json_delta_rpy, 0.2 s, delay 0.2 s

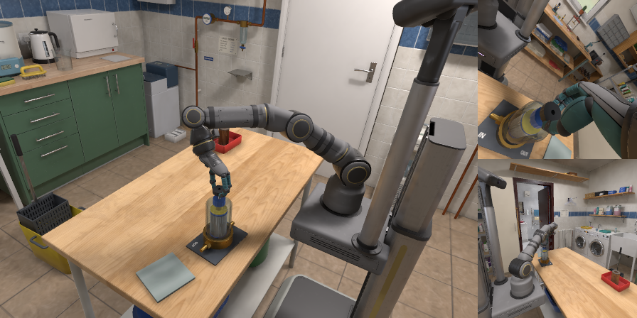R 357 360 1026, 0 0 -100, -96 29 0, 30, tips 13 17 104, 18 60 105, 3 59 105. Base. Camera -34 975 1558, 41 -76 -50, -86 -50 6

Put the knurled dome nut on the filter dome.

{"arm": {"position": {"x": -0.4, "y": -0.1, "z": -2.9}, "grip": 0.19}}
